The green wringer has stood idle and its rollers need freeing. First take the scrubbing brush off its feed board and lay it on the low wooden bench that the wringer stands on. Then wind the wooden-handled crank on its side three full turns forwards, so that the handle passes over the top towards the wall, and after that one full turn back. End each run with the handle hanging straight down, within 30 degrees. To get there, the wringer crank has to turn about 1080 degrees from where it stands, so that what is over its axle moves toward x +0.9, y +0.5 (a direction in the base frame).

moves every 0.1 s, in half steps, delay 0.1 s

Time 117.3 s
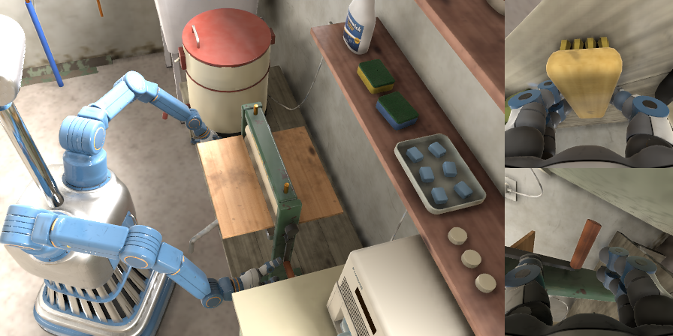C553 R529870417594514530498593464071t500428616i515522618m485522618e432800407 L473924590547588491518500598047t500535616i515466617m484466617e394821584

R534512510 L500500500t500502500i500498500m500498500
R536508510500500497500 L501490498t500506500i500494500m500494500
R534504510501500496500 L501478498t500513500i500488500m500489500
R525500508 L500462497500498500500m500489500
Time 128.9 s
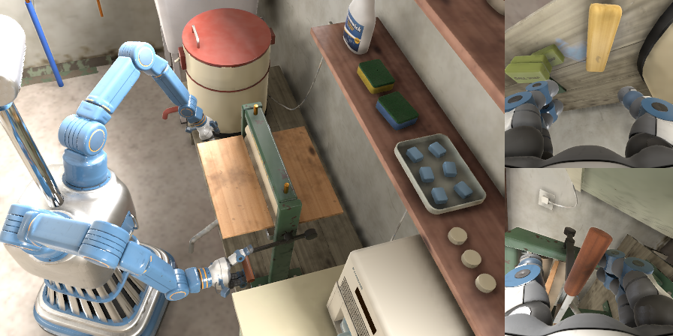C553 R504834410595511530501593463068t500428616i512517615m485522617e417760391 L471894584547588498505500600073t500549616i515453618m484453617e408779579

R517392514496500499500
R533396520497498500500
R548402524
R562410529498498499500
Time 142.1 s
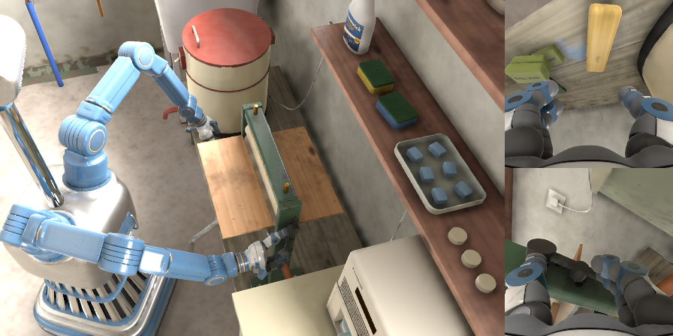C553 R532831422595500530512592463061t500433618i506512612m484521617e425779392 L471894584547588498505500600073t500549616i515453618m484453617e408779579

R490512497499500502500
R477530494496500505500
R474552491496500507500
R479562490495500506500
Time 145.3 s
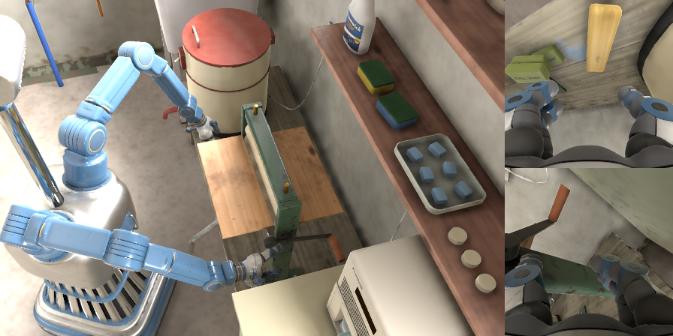C553 R526854419591529529491583445066t500428616i506512612m484521617e427779395 L471894584547588498505500600073t500549616i515453618m484453617e408779579

R424462475499496502500e463434472
R448452485499496502500
R474440494
R491432498499498504500
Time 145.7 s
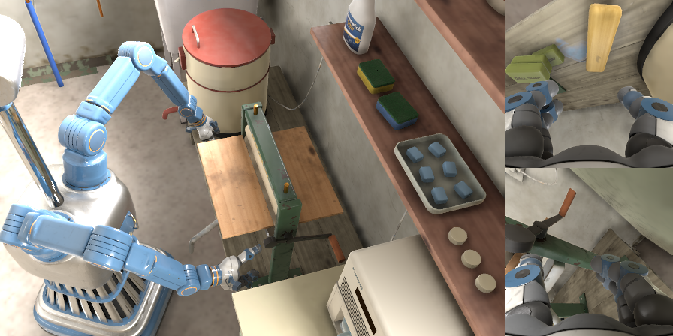C553 R509846414591530530492582444066t500428616i506512612m484521617e419765389 L471894584547588498505500600073t500549616i515453618m484453617e408779579

R512432505498500506500
R529440509499502504500
R539464512499500504500
R541488511499500504500
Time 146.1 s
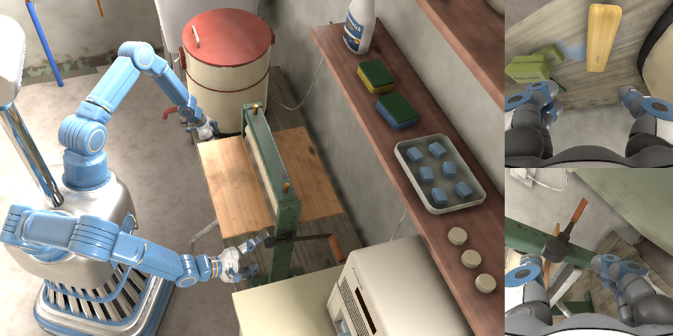C553 R511832414590533530489581443066t500428616i506512612m484521617e414755391 L471894584547588498505500600073t500549616i515453618m484453617e408779579

R532510506499500504500
R520528501499500502500
R503556497497498497500
R493582496
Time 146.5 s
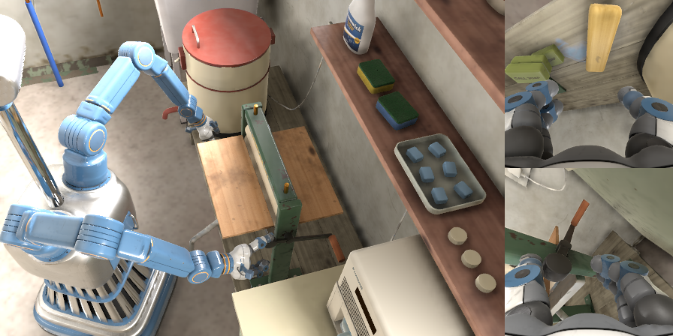C553 R518834415589534530488581442068t500426614i506512612m484521617e418760392 L471894584547588498505500600073t500549616i515453618m484453617e408779579

R500604500496498499500
R518604507496498499500
R538592517496500499500
R557574522
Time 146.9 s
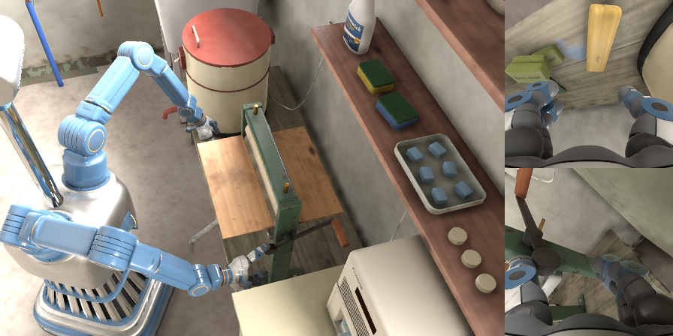C553 R519853415589531532492581442073t500421611i506512612m484521617e425777392 L471894584547588498505500600073t500549616i515453618m484453617e408779579

R572552526496502502500
R581532528 L500500500
R588506532
R590484533499504502500
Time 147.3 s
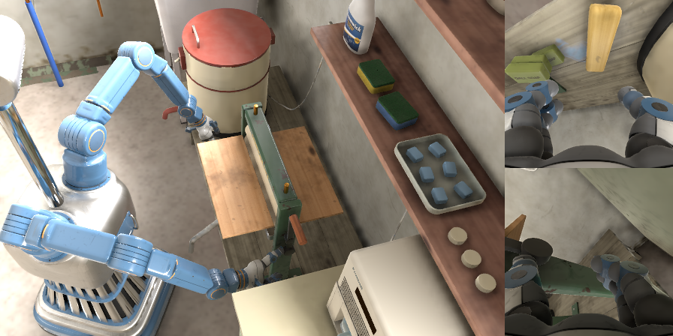C553 R532862419590530532494581442071t500423613i506512612m484521617e429790397 L471894584547588498505500600073t500549616i515453618m484453617e408779578

R573474528500504503500
R550478521499504504500
R530488514
hold
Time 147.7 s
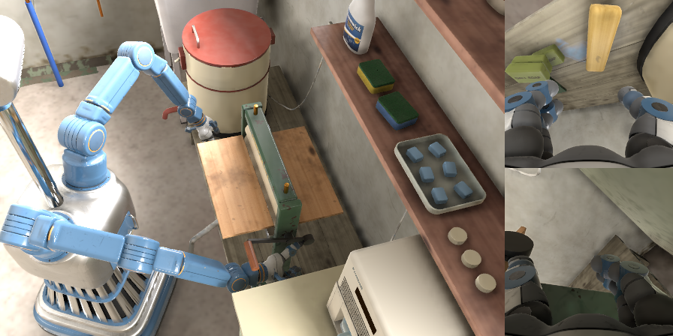C553 R546858422590528532495582444075t500419610i506512612m484521617e431801403 L471894584547588498505500600073t500549616i515453618m484453617e408779578

R511500512
hold
hold
R498506506
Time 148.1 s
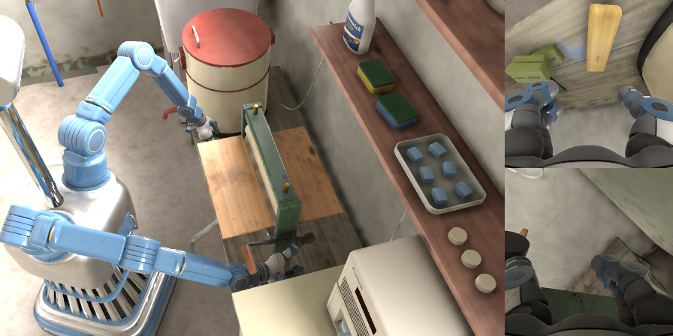C553 R546857423591527533496583444076t500418609i506512612m484521617e431803403 L471894584547588498505500600073t500549616i515453618m484453617e408779578

R480512499495506512500
R451502487
R422484474
R409478465499500502500
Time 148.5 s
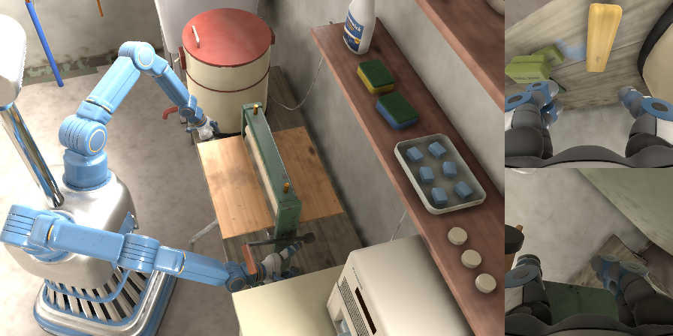C553 R541859422590531531492582443067t500427615i506512612m484521617e431795401 L471894584547588498505500600073t500549616i515453618m484453617e408779579

R403480466499498502500
R402480465
R403476466500498500500
R405472467
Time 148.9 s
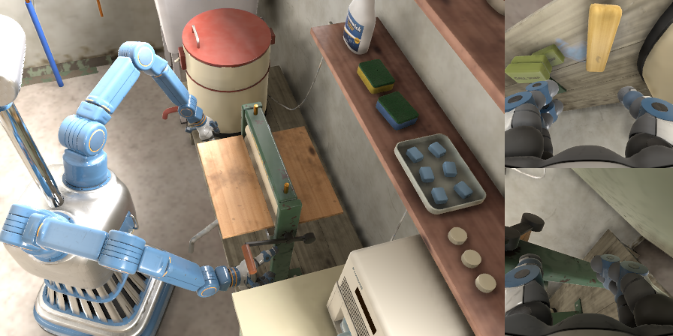C553 R521854415590532530491581442066t500428615i506512612m484521617e424776392 L471894584547588498505500600073t500549616i515453618m484453617e408779579

R406468466
R409460468
R416452469
R437444476500500503500
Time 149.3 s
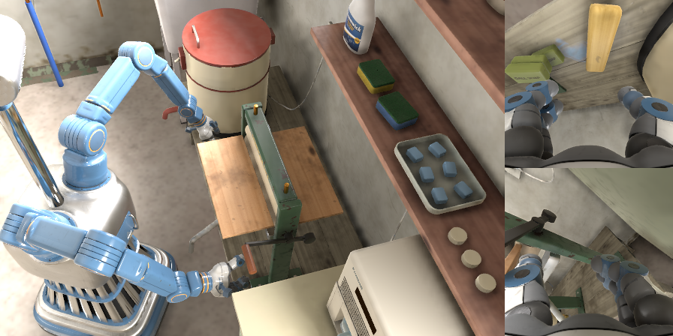C553 R501847408590532531491581442066t500428615i506512612m484521617e415762385 L471894584547588498505500600073t500549616i515453618m484453617e408779579

R462438483
R489434491500502506500
R508434496502504507500
R523450504500504506500
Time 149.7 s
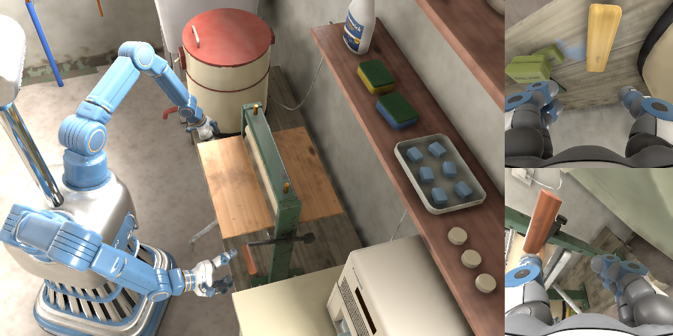C553 R492835404589534530488581442066t500428615i506512612m484521617e404749383 L471894584547588498505500600073t500549616i515453618m484453617e408779579

R532472506500504506500
R533498507500502506500
R528520508499502504500
R513546503497502503500
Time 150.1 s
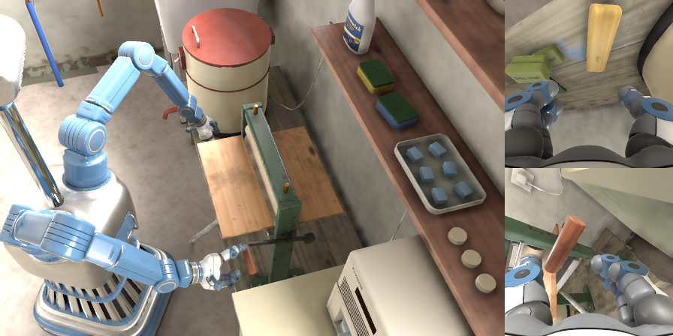C553 R498829405588539528483580443066t500428615i506512612m484521617e405747386 L471894584547588498505500600073t500549616i515453618m484453617e408779579

R501568498
R498596499496500502500
R506608500496498502500
R517610504
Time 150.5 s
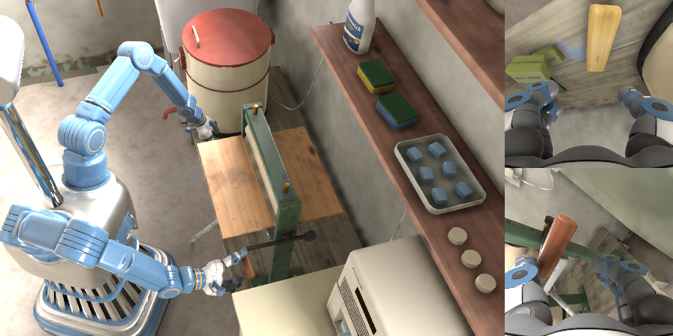C553 R498844405588538528483580442070t500424613i506512612m484521617e413759385 L471894584547588498505500600073t500549616i515453618m484453617e408779578

R529606506495500503500
R542598509
R554590514
R567580517496504505500
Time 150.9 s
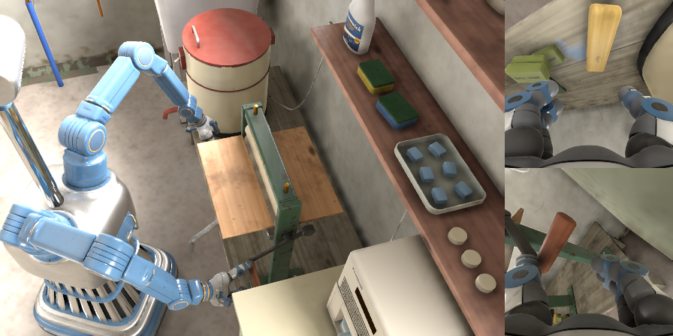C553 R504864406587539529484579441069t500425614i506512612m484521617e421773386 L471894584547588498505500600073t500549616i515453618m484453617e408779578

R575568519498504506500
R583554523
R584544521499504504500
R567530517498504506500
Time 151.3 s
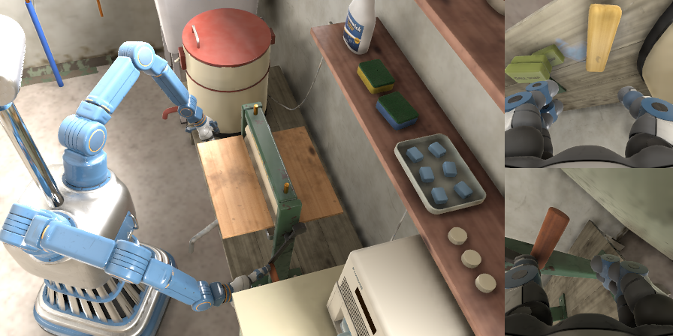C553 R520878410587541527482578440070t500424613i506512612m484521617e428793393 L471894584547588498505500600073t500549616i515453618m484453617e408779578

R543518510
R522512505
hold
R501506498497502503500
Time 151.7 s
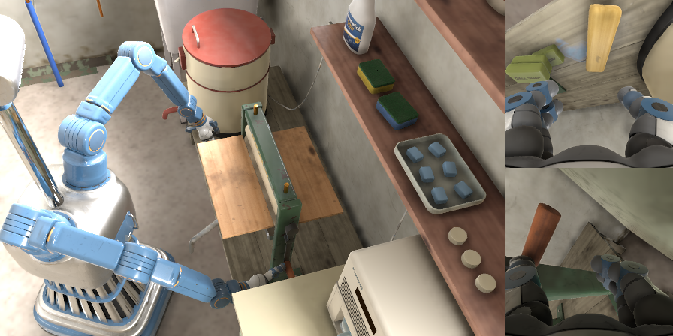C553 R530882413587542526480578441073t500421611i506512612m484521617e430803397 L471894584547588498505500600073t500549616i515453618m484453617e408779578

hold
hold
R481500495t500517507i503513504m500513501
R458494488t500531504i506538506m500530500
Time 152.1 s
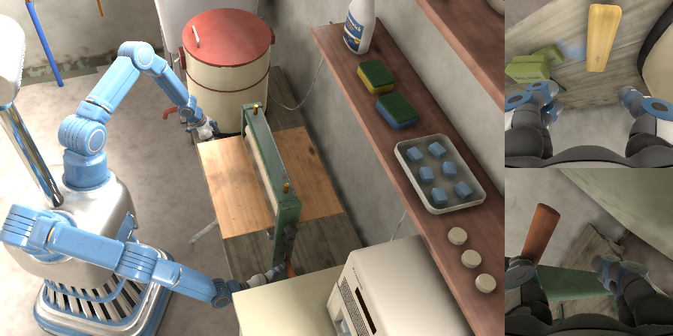C553 R531882413587542526480578441074t500420611i506512612m484521617e430804398 L471894584547588498505500600073t500549616i515453618m484453617e408779579

R436478483t500519502i506545505m500532501
R419472479t500501499i506543502m500531500
R411470478t500486499i504532500m500527499
R414472478t500485499i503519499
